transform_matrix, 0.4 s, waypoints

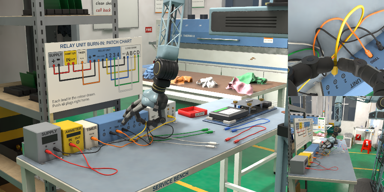R 665 99 96, 40 9 -91, 55 77 32, 4, tips 0 -16 158, 30 95 176, 0 12 161, -30 94 176. Base. Camera -629 1092 571, 78 -59 -21, -61 -79 -1
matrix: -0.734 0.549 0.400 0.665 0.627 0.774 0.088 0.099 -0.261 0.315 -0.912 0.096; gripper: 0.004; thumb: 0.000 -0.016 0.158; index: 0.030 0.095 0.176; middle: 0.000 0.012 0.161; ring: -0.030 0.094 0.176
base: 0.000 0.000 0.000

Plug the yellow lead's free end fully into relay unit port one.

matrix: -0.959 0.049 0.279 0.710 0.141 0.937 0.319 0.085 -0.246 0.346 -0.906 0.072; gripper: 0.000; thumb: 0.000 -0.004 0.151; middle: 0.000 -0.007 0.149
